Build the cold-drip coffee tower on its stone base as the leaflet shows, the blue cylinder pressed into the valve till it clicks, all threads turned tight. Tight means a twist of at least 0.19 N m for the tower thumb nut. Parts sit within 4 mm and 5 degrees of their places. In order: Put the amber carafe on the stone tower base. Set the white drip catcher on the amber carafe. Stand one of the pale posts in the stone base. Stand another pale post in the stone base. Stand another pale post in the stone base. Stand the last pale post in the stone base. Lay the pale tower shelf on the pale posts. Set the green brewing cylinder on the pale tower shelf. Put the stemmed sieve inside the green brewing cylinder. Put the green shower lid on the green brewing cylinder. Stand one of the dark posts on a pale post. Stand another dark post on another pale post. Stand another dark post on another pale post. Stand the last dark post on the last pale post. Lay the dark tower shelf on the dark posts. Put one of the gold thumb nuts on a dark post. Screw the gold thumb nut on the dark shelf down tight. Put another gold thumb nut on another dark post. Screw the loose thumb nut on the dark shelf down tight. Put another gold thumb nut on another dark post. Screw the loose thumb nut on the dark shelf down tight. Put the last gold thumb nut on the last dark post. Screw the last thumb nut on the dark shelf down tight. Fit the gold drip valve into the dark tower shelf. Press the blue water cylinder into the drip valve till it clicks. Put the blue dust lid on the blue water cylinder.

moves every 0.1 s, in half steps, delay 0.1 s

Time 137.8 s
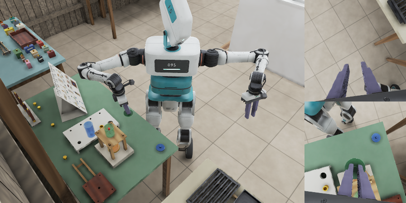C546 R458772495518598505527500404011e396729542 L641778487506598483407500464032e666727566

R399488428498538500500e493490517
R403510430498534500500e497494508
R415526437498530500500
R445540460500520500500
R475544482500510500500
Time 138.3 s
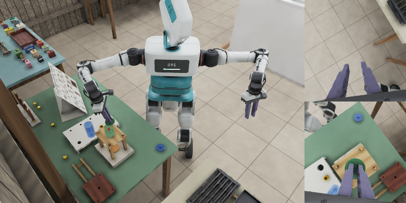C546 R433772477521598499496500400011e395728546 L641778487506598483407500464032e666727566

R494530494
R500512500498500502500
hold
R500500500
hold
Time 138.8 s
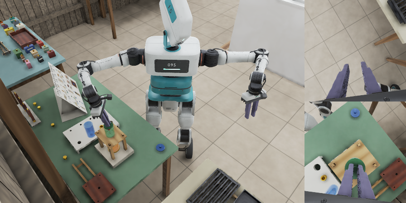C546 R432777476520598498494499400011e394729547 L641778487506598483407500464032e666727566

R500504500500500502500
R500508500
R500512500502500502500
R498514500
R500514500
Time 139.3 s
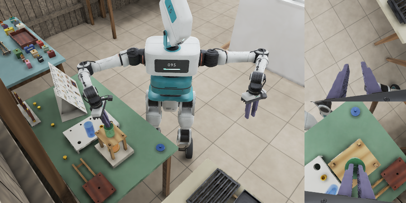C546 R432779476519598499494500400011e394729546 L641778487506598483407500464032e666727566

R500512500
hold
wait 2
R500504500500500500517
hold
hold
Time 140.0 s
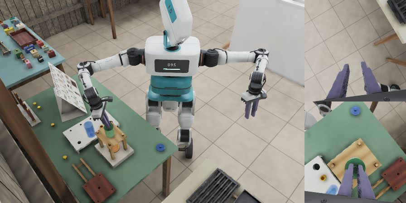C546 R432781476519598498494500400011e394730547 L641778487506598483407500464032e666727566

hold
hold
hold
R500490500
R500472500
R500452500500500500506
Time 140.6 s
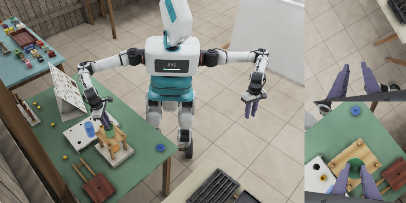C546 R431780476519598499494500400028e394729546 L641778487507598484407500464032e666727566

R500436500
R500438498500500500510
R500454500
R500472500
R500488500
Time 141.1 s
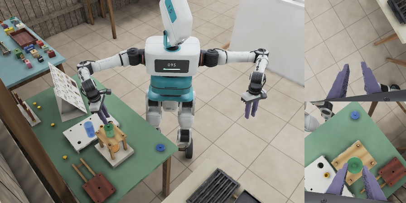C546 R431766476519598498494500400038e395727544 L641778487506598483407500464032e666727566

hold
hold
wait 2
R502502500
hold
hold
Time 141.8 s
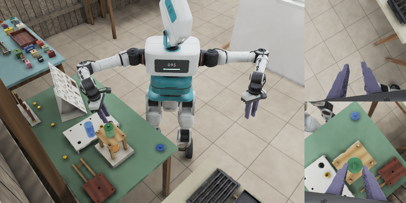C546 R432765476519598499494500400038e396727543 L641778487506598483407500464032e666727566

hold
B500500503
B500500510
B500500521
L502500502 B500500532
R502500498 B500500543
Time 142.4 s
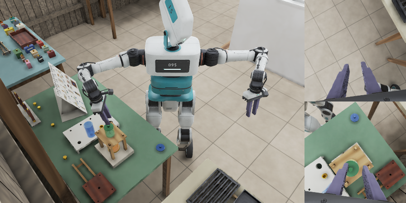C546 R436765472519598499498500400038e397727539 L645778492507598484408500460032e666727570

B500500552
B500500560
B500500566
L502500502 B500500572
R502498498 B500500575
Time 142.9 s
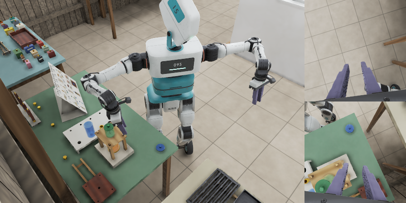C546 R462765454519598504520500402038e408727512 L661778520511598486419500441032e665727599

B500500577
R500500500 B500500578
B500500577
B500500574
B500500569
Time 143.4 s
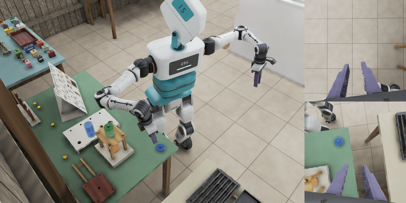C546 R502765440517598509548500412038e433727480 L673778561514598489440500420032e653727638

B500500564
B500500557
B500500548
R498500500 L500500498 B500500538
B500500527
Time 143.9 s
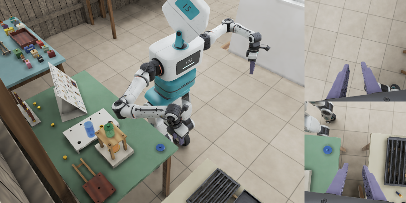C546 R533765437514598512566500425038e459727460 L673778593516598493459500409032e636727665

R498500500 L500500498 B500500517
R496500500 L500500498 B499500507
L500500498 B494500501
B484500499
B473500499
